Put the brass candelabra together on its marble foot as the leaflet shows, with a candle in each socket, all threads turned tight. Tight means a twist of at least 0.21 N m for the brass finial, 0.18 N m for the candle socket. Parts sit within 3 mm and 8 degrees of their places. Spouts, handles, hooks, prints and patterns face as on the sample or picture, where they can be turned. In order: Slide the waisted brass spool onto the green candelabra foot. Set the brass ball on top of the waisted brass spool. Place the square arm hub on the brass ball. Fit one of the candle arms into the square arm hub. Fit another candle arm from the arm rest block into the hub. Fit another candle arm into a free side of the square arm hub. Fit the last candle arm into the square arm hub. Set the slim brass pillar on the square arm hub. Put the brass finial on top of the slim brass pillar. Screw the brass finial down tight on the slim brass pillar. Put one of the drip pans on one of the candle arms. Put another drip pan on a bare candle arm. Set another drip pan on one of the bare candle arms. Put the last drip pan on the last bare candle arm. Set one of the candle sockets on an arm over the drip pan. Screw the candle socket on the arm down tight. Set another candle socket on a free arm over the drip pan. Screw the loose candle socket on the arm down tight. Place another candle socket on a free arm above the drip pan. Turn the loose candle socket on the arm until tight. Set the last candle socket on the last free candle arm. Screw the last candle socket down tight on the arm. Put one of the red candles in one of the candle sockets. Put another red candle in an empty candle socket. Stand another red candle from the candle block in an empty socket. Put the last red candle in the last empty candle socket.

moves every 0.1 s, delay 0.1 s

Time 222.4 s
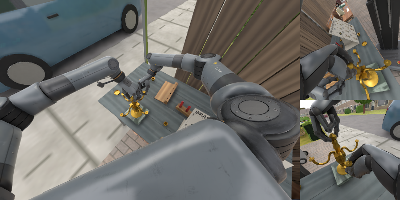C559 R491641351505570429400499492003t517537623i524555624m506559624r486543556e559565330 L474622329501600501411501545020t521471623i525435625m506434624r486458556e402559274 E477559

hold
Lt492471489
hold
hold
R500501500500501500500 Lt491471488i499518494
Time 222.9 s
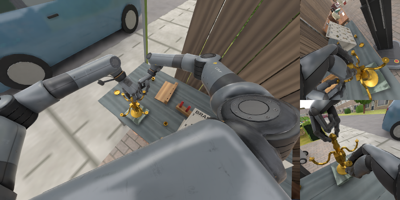C559 R491641351505570429400499492003t517537623i524555624m506559624r486543556e559565330 L474622329501600500413501550020t522471623i525435625m506434624r486458556e403559275 E477559

hold
hold
hold
L501500503500514500500e512496510
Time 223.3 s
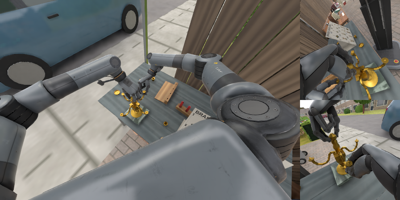C559 R491641351504571429400499493003t517537623i524555624m506559624r486543556e559565330 L474622329501600500413501550019t520471623i525436624m506433625r486458556e403559276 E477559

L501500503501524500500t492472488i499516495m500517493
Rt500511496i500497499 L502499504501519500500
hold
Li499512495m500518492
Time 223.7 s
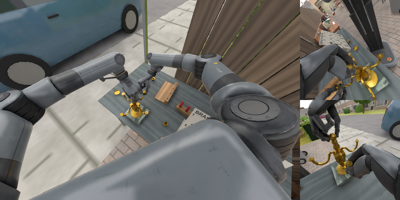C559 R491642351504571429400499493003t517537623i524554624m506559623r486543556e559565330 L474622329501600500427500568017t519470623i525439624m506433625r486458556e408558279 E477559

hold
R501501500 Lt494479492i500509497m500514494
L504499504t497493498i500503499m500505498
R501501501 Lt500501500i500499500m500499500
Lt500501500i500499500
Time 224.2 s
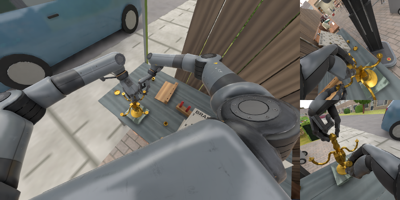C559 R491642351504571429400499493003t517537623i524554624m506559623r486543556e560565330 L474622329501600500427500568018t519470623i525439624m506432625r486458556e408558279 E477559

R500501501 Lt499502500i500499500m500499500
L503500503t498502500i500499500m500498500
L502500503500500500500t498505500i501494500m500495500r500501502
Lt497511500i501487500m500490500r500501505
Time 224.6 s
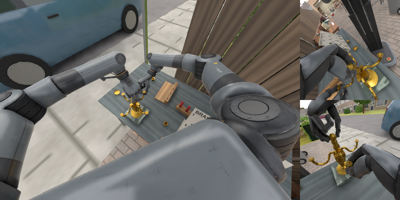C559 R491642351504570429400499493003t517537623i524554624m506559624r486543556e559565330 L474622329501600500428500569025t520474623i525435625m506430625r486458556e409558280 E477559

Lt497513500i501485500r500501505
Lt498508500i501490500m500496500r500501506
Lt499502500i500498500r500501505
R501500501 Lt500499500r500501504
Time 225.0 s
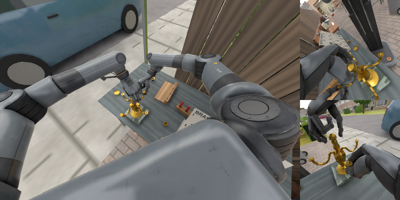C559 R491642350504570429400499493004t517537623i524555624m506559624r486543556e559565330 L474622330501600500428500569049t517486624i527420625m506421625r487459562e409558280 E477559

Lr500500503
hold
Rm500493496
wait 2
L500500500500487500500
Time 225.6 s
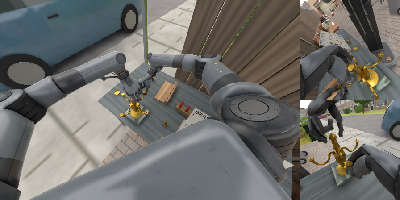C559 R491642350504570429400499493004t517537623i524555624m506559623r486543556e559565330 L474622330501600500427500569047t517485624i526422625m506421625r487460567e409558280 E477559

L500500500500472500500
L499500499500462500500e471499478
L500500498500457500500
L500501499500454500500
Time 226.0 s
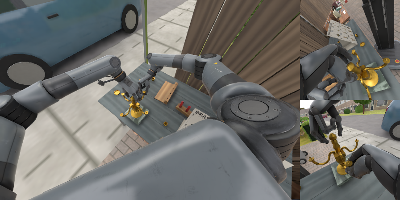C559 R491642350504570429400499493004t517537623i524555624m506559623r486543556e559565330 L474622330500600500408500540047t517485624i526422625m506421625r487460567e401558274 E477559

L500501499500454500500e474491475
L501500500500459500500
L501500499500467499500
L501500499501481499500
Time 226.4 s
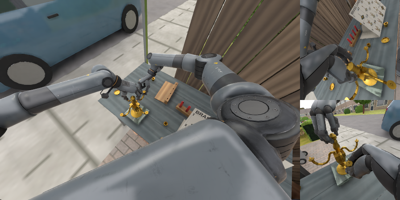C559 R491641351504570429400499493004t517537623i524555624m506559623r486543556e559565330 L474621330499600500403499476047t517485624i526422625m506421625r487460567e390555264 E477559

hold
L501500500500499500500
hold
L500500501
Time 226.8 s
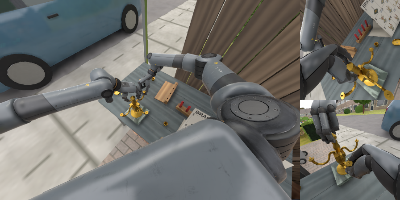C559 R491641350504570429400499493004t517537623i524555624m506559623r486543556e559565330 L474621329500600500408500460047t517485624i526422625m506421625r487460567e388555261 E477559

hold
Lt500497500i500503500m500504500
Lt500495500i500505500m500506500
Li500505500m500506500
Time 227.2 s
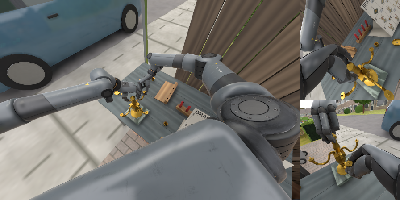C559 R491641350504570429400499493004t517537623i524555624m506559623r486543556e559565330 L474621329500600500408500460044t517483624i526423625m506423625r487460567e388555261 E477559

Lt500496500i499505500m500506500
Lt500496500i499505500m500506500
Lt500496500i499506500m500506500
Lt500496500i499506500m500506500
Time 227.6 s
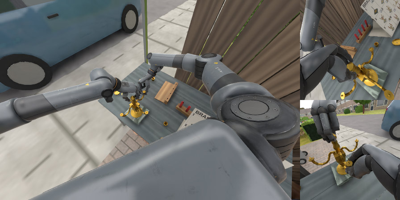C559 R491641350504570429400499493004t517537623i524555624m506559623r486543556e559565330 L474621329500600500408500460032t517478624i526430625m506431625r487460567e388555261 E477559

Lt500496500i499506500m500501499
Lt500496500i500501500
Lt500495500
Lt500495499i500506499m500504499
